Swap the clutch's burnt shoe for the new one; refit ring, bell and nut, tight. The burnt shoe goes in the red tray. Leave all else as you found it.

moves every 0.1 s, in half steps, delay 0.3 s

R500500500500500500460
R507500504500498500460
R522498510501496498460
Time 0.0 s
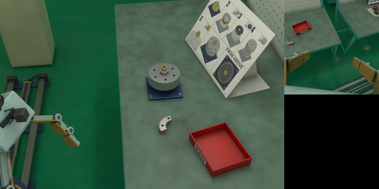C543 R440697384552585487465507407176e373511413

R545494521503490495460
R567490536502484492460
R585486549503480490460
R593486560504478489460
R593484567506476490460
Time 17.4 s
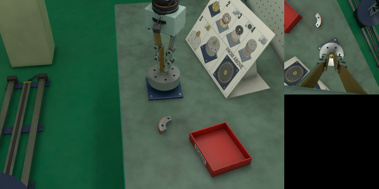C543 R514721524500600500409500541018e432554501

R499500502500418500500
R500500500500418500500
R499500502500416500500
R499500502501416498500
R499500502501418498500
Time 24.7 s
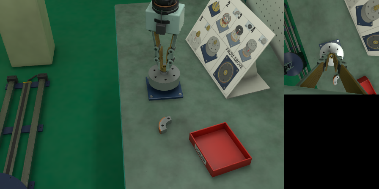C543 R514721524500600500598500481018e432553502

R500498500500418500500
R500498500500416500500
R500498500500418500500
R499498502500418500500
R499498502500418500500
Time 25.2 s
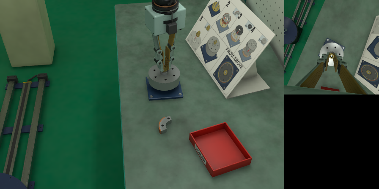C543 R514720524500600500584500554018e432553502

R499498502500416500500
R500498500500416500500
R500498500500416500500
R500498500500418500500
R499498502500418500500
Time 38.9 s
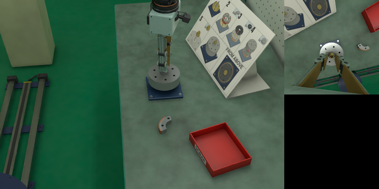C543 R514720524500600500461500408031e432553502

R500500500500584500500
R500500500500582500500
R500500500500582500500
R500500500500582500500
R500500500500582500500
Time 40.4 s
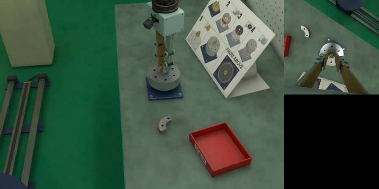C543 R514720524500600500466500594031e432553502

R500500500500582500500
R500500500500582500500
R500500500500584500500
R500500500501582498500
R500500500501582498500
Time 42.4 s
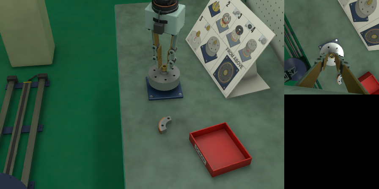C543 R514720524500600500590500456031e432553502

hold
R500500500500498500500
R500500500500480500500
R500500500500458500500
R500500500500438500500
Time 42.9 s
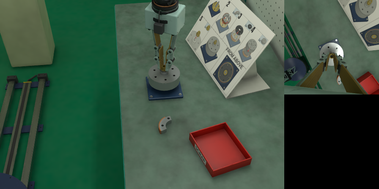C543 R514720524500600500590500457018e432553502

R500500500500426500500
R500500500500420500500
R500500500500418500500
R500500500500418500500
R500500500500418500500
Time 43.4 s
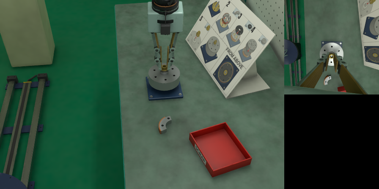C543 R514720524500600501599500512018e432553501

R500500500498418499500
R500500500498418499500
R500500500500416500500
R500500500500418500500
R500500500500418500500
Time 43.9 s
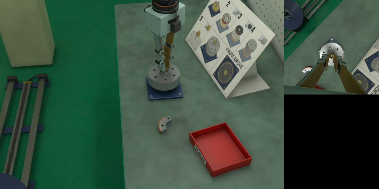C543 R514720524500600500562500578018e432553502

R500500500498418499500
R500500500500416500500
R500500500500416500500
R500500500500418500500
R500500500500418500500
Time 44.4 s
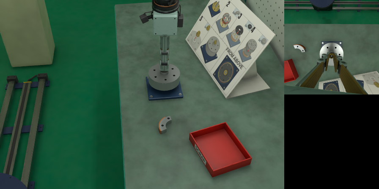C543 R514720524500600500490500599018e432553501

R500500500500418500500
R500500500500418500500
R499500502501418498500
R499500502500418500500
R500500500500418500500
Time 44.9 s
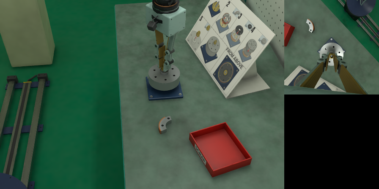C543 R514720524500600500423500564018e432553502

R500500500500418500500
R500500500501418498500
R499498502500418500500
R499498502500418500500
R499498502500418500500
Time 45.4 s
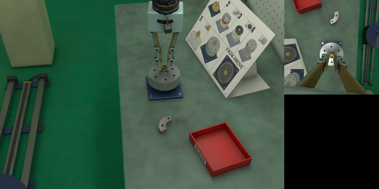C543 R514720524500600500400500493018e432553501

R500496500500418500500
R500496500500422500500
R500496500501434498500
R500498500501454498500
R500500500500480500500
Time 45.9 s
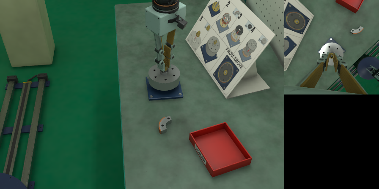C543 R514719524500600500432500426018e432553502

R500500500
hold
R500500500500500500500
R500492500
R499476502
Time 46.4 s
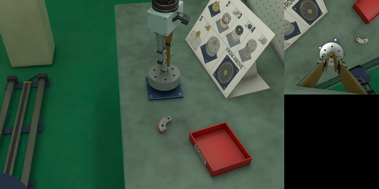C543 R514719524500600500449500414018e432553502

R501466510500512500500
R506474529500532500500
R513488546499548502500
R515496559499560502500
R516502564500568500500
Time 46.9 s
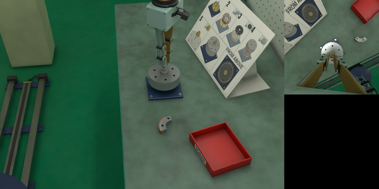C543 R514714527501600501440501420018e430550502

R517510567501570498500
R517522567501568498500
R515536566501568498500
R515556562501566498500
R514576552502556497500
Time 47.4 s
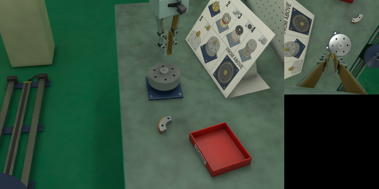C543 R518715544499600499405499469018e432558513

R510592538502540497500
R506594522504522498500
R502578508
R500556500
R499536497502500497500
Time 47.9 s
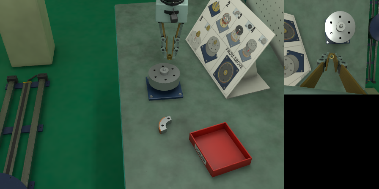C543 R521735556498600499401499512018e439575522

R499520497
R500512500
hold
R500502500
hold
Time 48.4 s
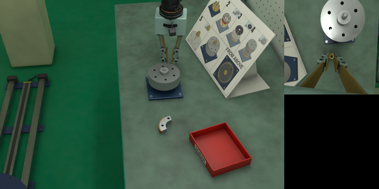C543 R521745556500600500401500513018e441580523

hold
R500500500500500500515
hold
hold
hold
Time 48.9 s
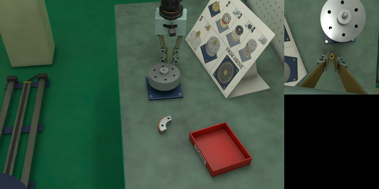C543 R521745556500600500401500513018e441580523

hold
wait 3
R500474500
R500446500500500500540
R498418499500500500540
R499412497500502500540
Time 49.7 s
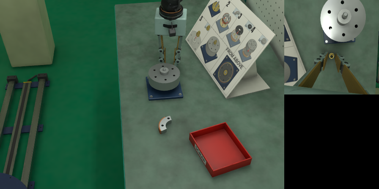C543 R521745556500600500401500513033e441580523

R499410495501506498540
R498414487503514495540
R493432468507532488540
R488452452514550480540
R487468442518560476538
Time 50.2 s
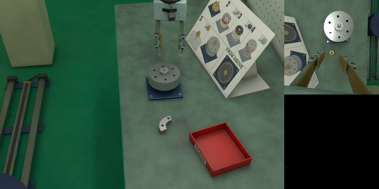C543 R521723555503600501401503516080e433562519

R487478442519560474500
R488488445522558478500
R487492446524554479500
R490498453519544483500
R491500467514532487500
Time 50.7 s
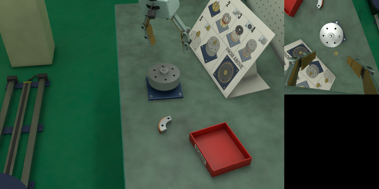C543 R518713542525596509422514561140e422543507

R493502475513526489500
R495504472512524491500
R494508467516526488500
R493516464520530489500
R492522466521530487500
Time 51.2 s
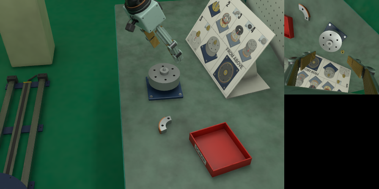C543 R516713532543589513451511586140e419538501

R494536478514522492500
R497552489505510496500
R501564498
R500564500
R498554499500500500500
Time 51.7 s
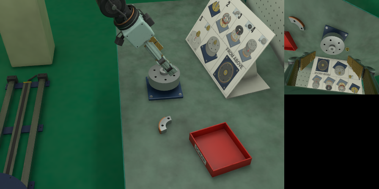C543 R514719525554583516473500596140e424542499

R500542500
R498524499
R500516500500500500467
hold
hold
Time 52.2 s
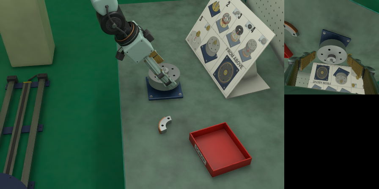C543 R514732525554583515473500596140e430551501

hold
hold
hold
hold
hold
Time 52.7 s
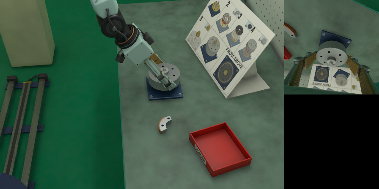C543 R514734525554583515473500596121e432553501

R500478500
R500454500
R497432501
R497424501
R498424503
R497424510500498500500
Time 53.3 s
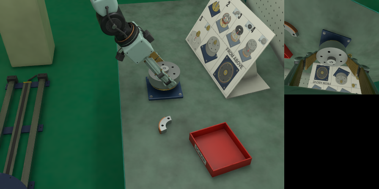C543 R514730525555582515473500596121e429550501

R492442534501494498500
R484464560501492498500
R477494584499490497500
R472518597498488499500
R473536600500486500500
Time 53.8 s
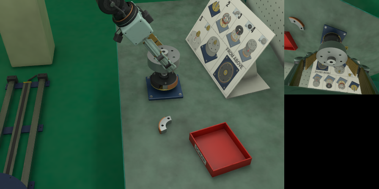C543 R513711529554583517471499596121e417535501

R473544595502486501500
R475550592503486499500
R474556589503486499500
R475558587503488499500
R475562580502488501500
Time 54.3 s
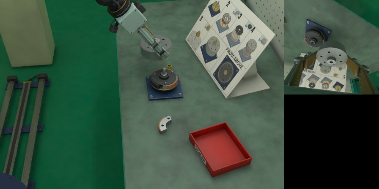C543 R506719554552583521461501592121e418543518

R478564570502488501500
R484562560502490501500
R489550535
R494536515
R499520502503498499500
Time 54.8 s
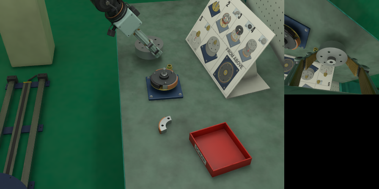C543 R500737575549583527451501587121e422558533

R499512497
hold
R499500497
hold
hold
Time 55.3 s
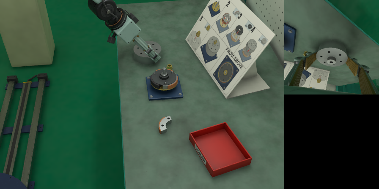C543 R499745579549582529450500586121e425563535

R501502498500500500518
R500502500
hold
hold
hold
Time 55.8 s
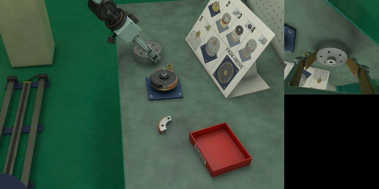C543 R499745579549582529450500586122e425563536

hold
R500474500
R500446500
R499422497
R501418494496500502460
